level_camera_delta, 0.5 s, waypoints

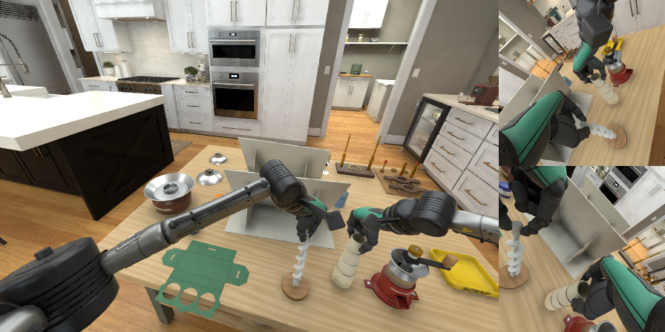R 294 437 362, -1 100 -1, -17 1 99, 18, tips 15 23 124, 15 67 125, 6 44 71, -10 40 62, -21 39 56. L 146 388 341, 0 100 0, -79 0 -62, 1, tips 15 -34 124, 16 -57 125, 6 -43 71, -10 -40 63, -21 -39 57. Base. Camera 618, 1 50 87, 100 -1 0

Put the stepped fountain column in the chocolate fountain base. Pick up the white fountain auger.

R487434512500500500485t502526492i504478493m500500494r500501494l500501496 L467446507500499500499t501488496i502510497m500500495r500500495l500499496
